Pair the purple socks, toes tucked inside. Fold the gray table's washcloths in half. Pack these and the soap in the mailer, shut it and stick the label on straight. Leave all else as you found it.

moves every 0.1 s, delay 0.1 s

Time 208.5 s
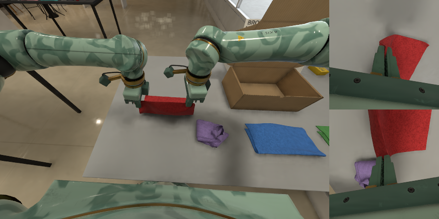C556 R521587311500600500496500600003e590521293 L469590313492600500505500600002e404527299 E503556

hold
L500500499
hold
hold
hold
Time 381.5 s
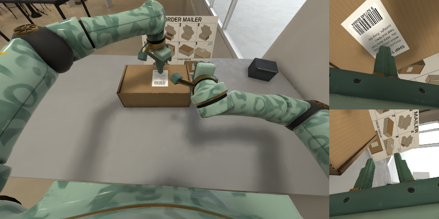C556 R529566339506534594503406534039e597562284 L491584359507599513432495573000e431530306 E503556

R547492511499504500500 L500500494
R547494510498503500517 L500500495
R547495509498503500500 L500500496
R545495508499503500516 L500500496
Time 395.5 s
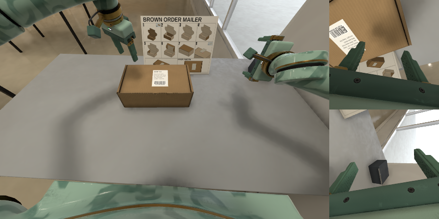C556 R584561351517540590508409540110e629543253 L456561355505598518419493558072e402518297 E503556

L458487490501493500500
L459489490501493500511
L460490491500493500500
L462492492500494500509
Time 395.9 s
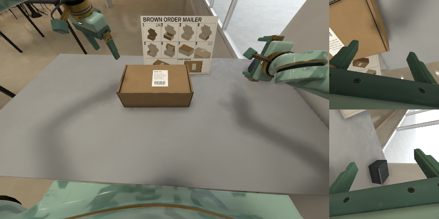C556 R584561351517540590508409540110e629543253 L438555351503598520413493549095e389517288 E503556

L465493493500495500500
L469495493500495500506
L472496494501495500500
L477497495501496500500
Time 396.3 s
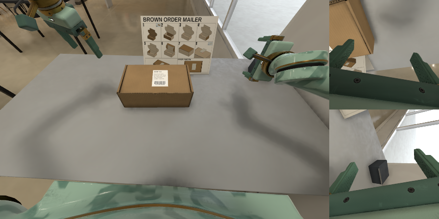C556 R584561351517540590508409540110e629543253 L422553348502598521409493541110e380517280 E503556

L487498497
L496499499
hold
hold
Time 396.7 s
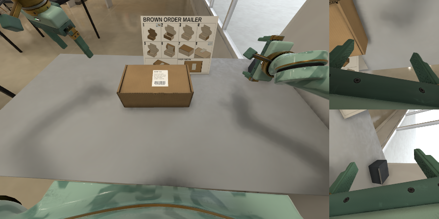C556 R584561351517540590508409540110e629543253 L416552346502598521408493538110e377518277 E503556

hold
hold
hold
hold
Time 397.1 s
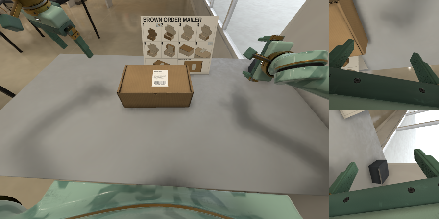C556 R584561351517540590508409540110e629543253 L416552346501598521408493538110e377518277 E503556

hold
hold
hold
hold
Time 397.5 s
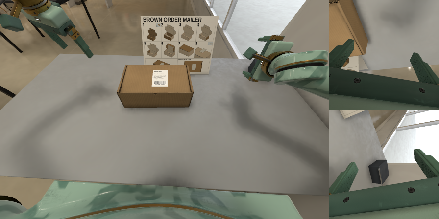C556 R584561351517540590508409540110e629543253 L416552346501598521408493538110e377518277 E503556

done
